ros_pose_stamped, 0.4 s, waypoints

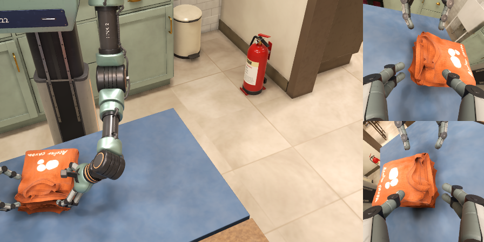R 441 -81 114, -25 68 -69, 94 1 -33, 76, tips 0 -47 146, 12 46 147, -12 46 147. L 443 72 115, -24 -68 -69, -94 -1 33, 76, tips 0 47 145, 12 -46 147, -12 -46 147. Base. Camera 1273 370 1162, -73 6 -68, 8 100 1
right_pose: {position: {x: 0.4415, y: -0.0808, z: 0.1137}, orientation: {x: -0.687, y: -0.609, z: -0.144, w: 0.369}}
right_gripper: {position: 0.0758}
right_thumb: {thumb_x: 0.0000, thumb_y: -0.0472, thumb_z: 0.1456}
right_index: {index_x: 0.0115, index_y: 0.0455, index_z: 0.1470}
right_middle: {middle_x: -0.0115, middle_y: 0.0457, middle_z: 0.1468}
left_pose: {position: {x: 0.4431, y: 0.0718, z: 0.1149}, orientation: {x: 0.694, y: -0.603, z: 0.147, w: 0.365}}
left_gripper: {position: 0.0756}
left_thumb: {thumb_x: 0.0000, thumb_y: 0.0470, thumb_z: 0.1454}
left_index: {index_x: 0.0115, index_y: -0.0456, index_z: 0.1467}
left_middle: {middle_x: -0.0115, middle_y: -0.0457, middle_z: 0.1468}
base: {forward: 0.0000, left: 0.0000, turn_left: 0.000}

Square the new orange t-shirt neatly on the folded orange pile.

right_pose: {position: {x: 0.4310, y: -0.0750, z: 0.1256}, orientation: {x: -0.682, y: -0.624, z: -0.176, w: 0.339}}
right_gripper: {position: 0.0803}
right_thumb: {thumb_x: 0.0000, thumb_y: -0.0495, thumb_z: 0.1454}
right_index: {index_x: 0.0115, index_y: 0.0481, index_z: 0.1468}
right_middle: {middle_x: -0.0115, middle_y: 0.0483, middle_z: 0.1466}
left_pose: {position: {x: 0.4316, y: 0.0647, z: 0.1263}, orientation: {x: 0.688, y: -0.619, z: 0.176, w: 0.336}}
left_gripper: {position: 0.0800}
left_thumb: {thumb_x: 0.0000, thumb_y: 0.0491, thumb_z: 0.1453}
left_index: {index_x: 0.0115, index_y: -0.0481, index_z: 0.1465}
left_middle: {middle_x: -0.0115, middle_y: -0.0482, middle_z: 0.1466}
